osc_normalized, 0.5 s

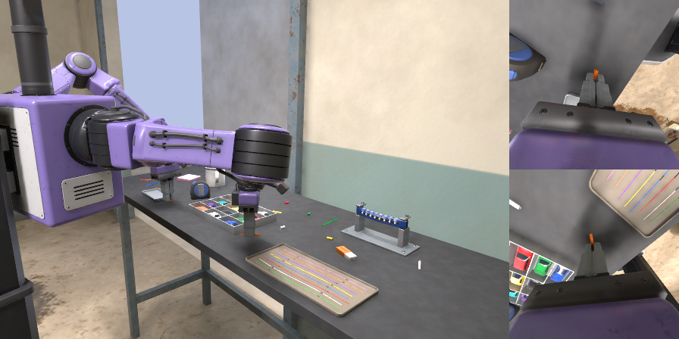R 395 -317 38, 2 3 -100, -85 -52 -3, 3. L 486 103 33, 2 -2 -100, -99 10 -2, 6. Base. Camera -339 -849 434, 80 56 -24, 57 -82 0

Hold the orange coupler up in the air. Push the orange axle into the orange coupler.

[0.068, 0.462, 0.188, 0.263, -0.125, 0.437, 1.00, 0.025, -0.020, 0.242, -0.203, -0.230, -0.439, 1.00, 0.000, 0.000, 0.000]
